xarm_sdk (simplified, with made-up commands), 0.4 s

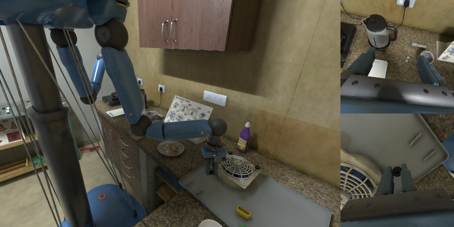R 275 -579 815, 0 -1 -100, -68 73 -1, 20. L 512 339 1087, 70 -12 -71, -16 -99 0, 94. Base. Camera -283 -775 1326, 73 57 -39, 63 -78 3
right.set_servo_cartesian([275.5, -578.6, 815.2, -179.7, -0.2, -137.0])
right.set_gripper_position(183)
left.set_servo_cartesian([512.4, 338.9, 1086.6, 179.8, -45.2, -9.3])
left.set_gripper_position(850)
base.move(0.0, 0.0, 0.0)

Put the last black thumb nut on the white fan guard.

right.set_servo_cartesian([295.4, -656.4, 844.3, -179.8, -0.1, -101.0])
right.set_gripper_position(155)
left.set_servo_cartesian([512.7, 338.2, 1086.7, 179.8, -45.1, -9.3])
base.move(-0.1, 0.2, 0.0)
